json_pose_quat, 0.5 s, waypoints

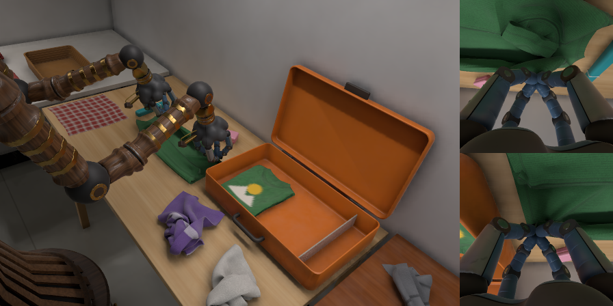R 738 -133 49, 29 0 -96, 67 71 21, 7, tips 0 -15 174, 12 0 173, -1 11 173, -10 1 172. L 699 156 91, 45 0 -90, -70 63 -35, 4, tips 0 13 174, 10 2 173, 1 -11 173, -10 1 173. Base. Camera 101 -931 850, 52 59 -61, 79 -61 8
{"right": {"position": [0.738, -0.133, 0.049], "rotation": [0.137, 0.373, 0.916, 0.058], "gripper": 0.007, "thumb": [0.000, -0.015, 0.174], "index": [0.012, 0.000, 0.173], "middle": [-0.001, 0.011, 0.173], "ring": [-0.010, 0.001, 0.172]}, "left": {"position": [0.699, 0.156, 0.091], "rotation": [0.206, -0.421, 0.878, -0.100], "gripper": 0.004, "thumb": [0.000, 0.013, 0.174], "index": [0.010, 0.002, 0.173], "middle": [0.001, -0.011, 0.173], "ring": [-0.010, 0.001, 0.173]}, "base": [0.000, 0.000, 0.000]}

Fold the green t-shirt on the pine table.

{"right": {"position": [0.727, -0.134, 0.041], "rotation": [0.177, 0.370, 0.909, 0.073], "gripper": 0.000, "thumb": [0.000, -0.002, 0.166], "index": [-0.008, 0.000, 0.160], "middle": [0.000, -0.008, 0.160], "ring": [0.006, 0.000, 0.161]}, "left": {"position": [0.668, 0.156, 0.072], "rotation": [0.261, -0.462, 0.835, -0.142], "gripper": 0.000, "thumb": [0.000, 0.000, 0.165], "index": [-0.009, 0.000, 0.160], "middle": [0.000, 0.008, 0.160], "ring": [0.008, 0.000, 0.159]}}
